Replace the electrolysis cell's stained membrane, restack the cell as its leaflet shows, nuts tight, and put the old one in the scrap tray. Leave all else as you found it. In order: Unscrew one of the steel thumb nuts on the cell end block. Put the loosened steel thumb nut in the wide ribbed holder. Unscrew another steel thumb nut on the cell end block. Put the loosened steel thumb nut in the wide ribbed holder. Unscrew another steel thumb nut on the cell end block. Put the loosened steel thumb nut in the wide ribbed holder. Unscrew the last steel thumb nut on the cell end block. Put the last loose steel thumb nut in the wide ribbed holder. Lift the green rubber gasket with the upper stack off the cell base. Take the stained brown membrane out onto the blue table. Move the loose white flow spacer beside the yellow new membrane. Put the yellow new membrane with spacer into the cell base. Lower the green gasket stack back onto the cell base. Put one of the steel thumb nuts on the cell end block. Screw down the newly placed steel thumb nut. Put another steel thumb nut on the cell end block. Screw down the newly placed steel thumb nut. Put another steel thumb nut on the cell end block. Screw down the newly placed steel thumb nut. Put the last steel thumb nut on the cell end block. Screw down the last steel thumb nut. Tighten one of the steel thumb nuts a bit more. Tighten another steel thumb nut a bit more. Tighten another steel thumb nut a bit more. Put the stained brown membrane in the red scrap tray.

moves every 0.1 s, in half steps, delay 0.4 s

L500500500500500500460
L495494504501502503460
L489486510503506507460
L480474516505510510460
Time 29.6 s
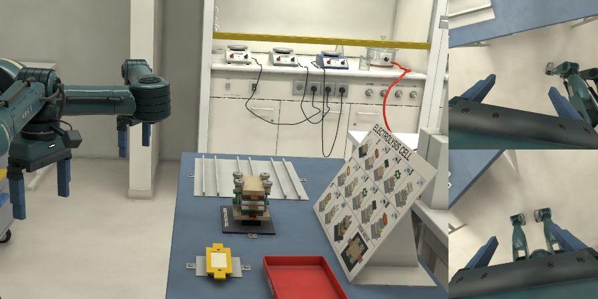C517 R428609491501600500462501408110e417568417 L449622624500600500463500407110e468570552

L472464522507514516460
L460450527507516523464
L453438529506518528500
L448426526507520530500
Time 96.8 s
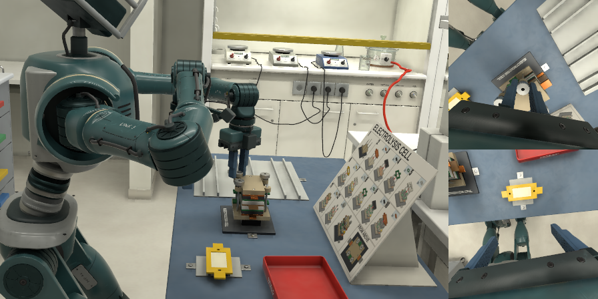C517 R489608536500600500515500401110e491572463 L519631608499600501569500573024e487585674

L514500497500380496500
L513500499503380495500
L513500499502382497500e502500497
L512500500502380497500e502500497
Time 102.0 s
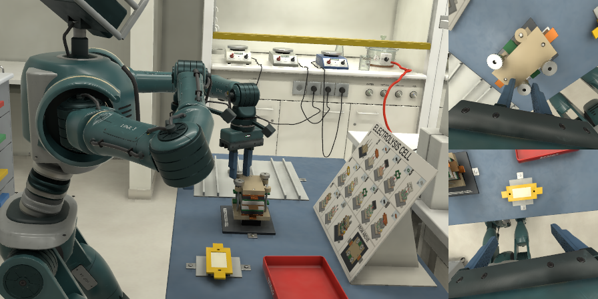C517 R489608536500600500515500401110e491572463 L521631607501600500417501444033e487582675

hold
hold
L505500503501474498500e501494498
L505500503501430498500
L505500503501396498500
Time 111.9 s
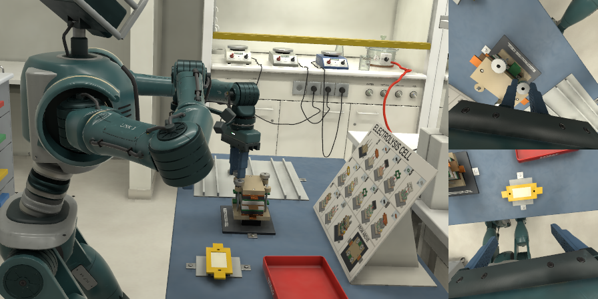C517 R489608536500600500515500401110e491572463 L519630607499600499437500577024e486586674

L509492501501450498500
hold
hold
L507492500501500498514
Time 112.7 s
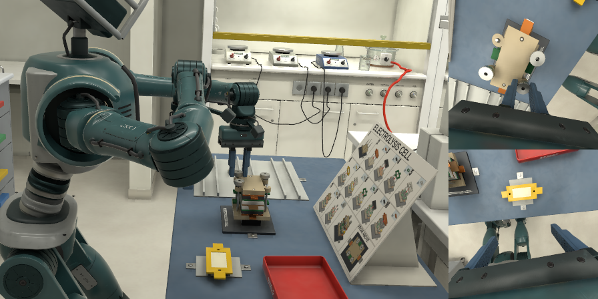C517 R489608536500600500515500401110e491572463 L520630607500600500402500480024e486587674

L500504500498544499500
L500508500498586499500
L501506503500608500500
L502504501500612500500
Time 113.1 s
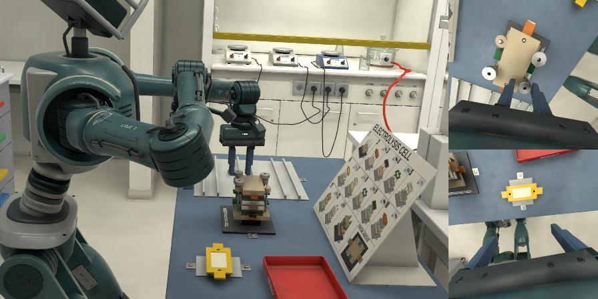C517 R489608536500600500515500401110e491572463 L521629607501600500402501480033e487587674

L500500500500612500500
L500500500500612500500
L500500500500612500500
L500500500498610499500
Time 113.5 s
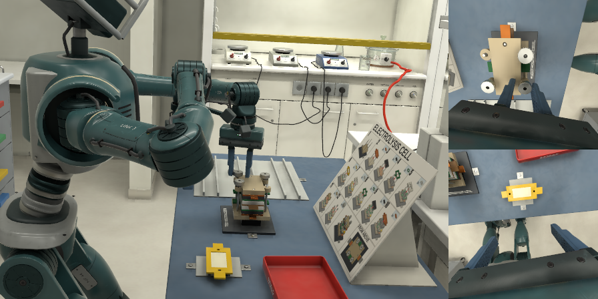C517 R489608536500600500515500401110e491572463 L521630607501600499405501530033e487586674

L500500500498610499500
L500500500500612500500
L500500500500612500500
L500500500500612500500
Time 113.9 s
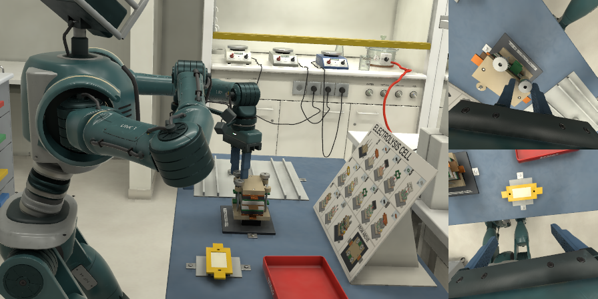C517 R489608536500600500515500401110e491572463 L521630607500600500455500590033e487585674

L500500500500612500500
L500500500500612500500
L500500500499612502500
L502498501499612502500
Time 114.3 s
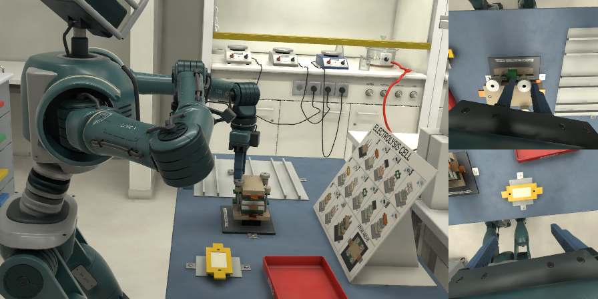C517 R489608536500600500515500401110e491572463 L521630607501600500533500594033e487584674

L502498501498612499500
L500500500498612499500
L502500501500612500500
L502500501500604500500
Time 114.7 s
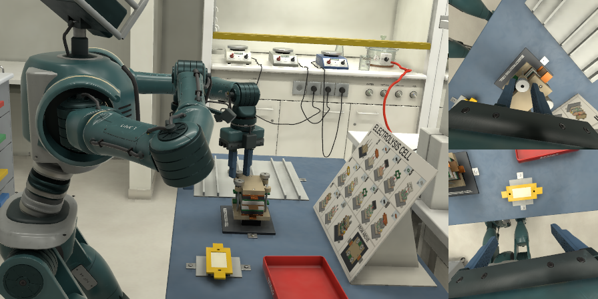C517 R489608536500600500515500401110e491572463 L521630607500600500591499542033e487584674

L500500500500566500500
L500500500500526500500
hold
hold
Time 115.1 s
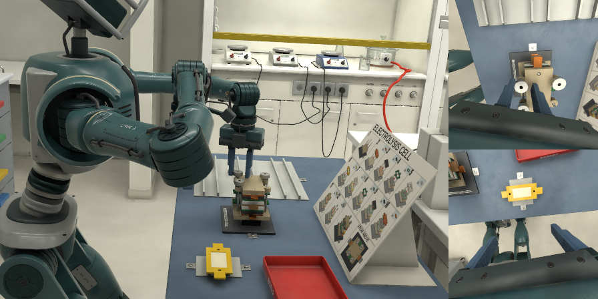C517 R489608536500600500515500401110e491572463 L521630607501600500593499463034e487583674

L500500500500500500467
hold
hold
hold
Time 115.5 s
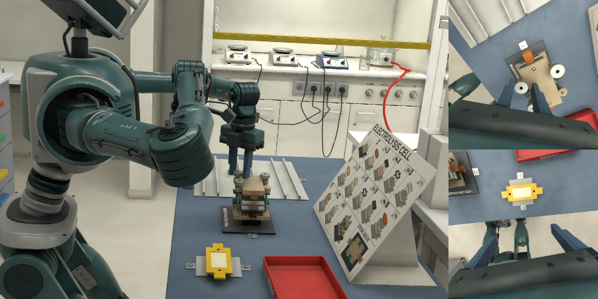C517 R489608536500600500515500401110e491572463 L521630607501600500578500438033e487583674

L508500495498492499500
L508500495498454499500
L508500495499414497500
L508500495499392497500
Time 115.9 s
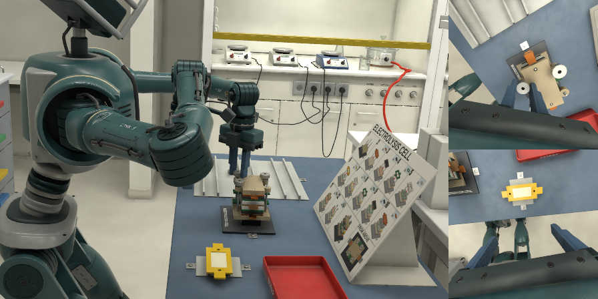C517 R489608536500600500515500401110e491572463 L520630608500600501578500437025e487583674

L508500495499386497500
L508500495501386498500
L508500495501386498500e503498495
L509500494499386497500e502498497
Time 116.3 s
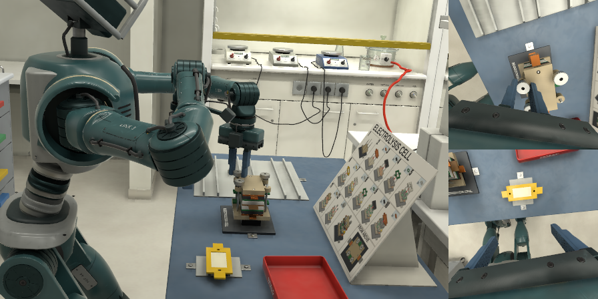C517 R489608536500600500515500401110e491572463 L520630608500600501593500463025e487583674

L510500495499386497500
L510500495499386497500
L510500495500386496500
L510498495500386496500
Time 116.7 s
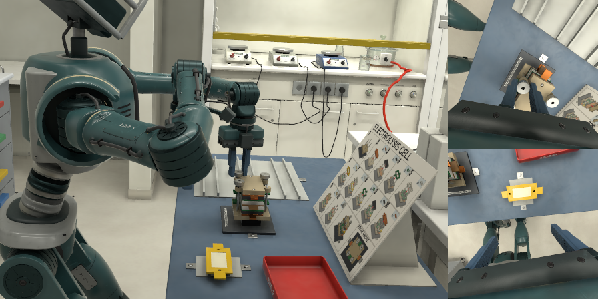C517 R489608536500600500515500401110e491572463 L520630608499600501591500541025e487584674

L509498496500386496500
L509498496499386497500
L508496498499386497500
L508496498502384497500
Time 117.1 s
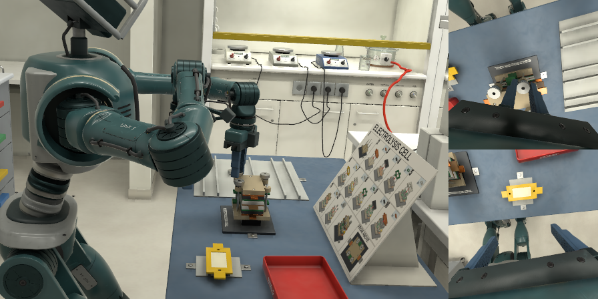C517 R489608536500600500515500401110e491572463 L520630608499600500534500594025e487584674

L508496498502384497500
L508494495502386497500
L508494495501386498500
L508494495501386498500
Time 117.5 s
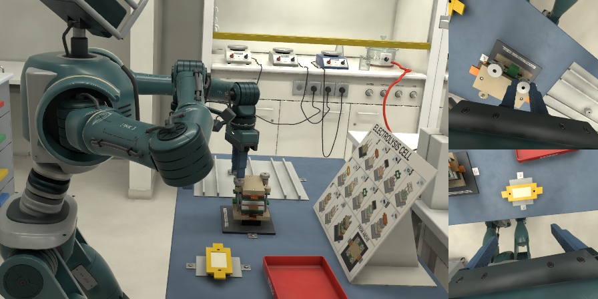C517 R489608536500600500515500401110e491572463 L520630608499600499456500590024e486586674

L508494495501394498500
L507496497499432497500
L507496497498472496500
hold
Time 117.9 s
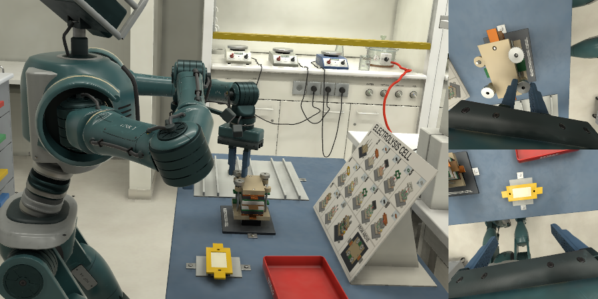C517 R489608536500600500515500401110e491572463 L520630608500600500405500530024e486587674

hold
L507474504498504499500
L506456520498514499500
L500462559500540500500
